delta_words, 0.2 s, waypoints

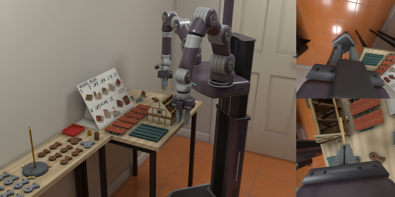R 113 810 2204, -7 88 -48, -83 21 51, 7. L 164 689 1431, 2 100 2, -87 1 49, 28. Base. Camera 948, 0 37 93, 100 0 0

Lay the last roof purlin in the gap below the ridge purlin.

R left 23 up 11 near 51 tipnear 4 ccw 1 tipright 7 close 7 L right 0 tipaway 0 B500500500
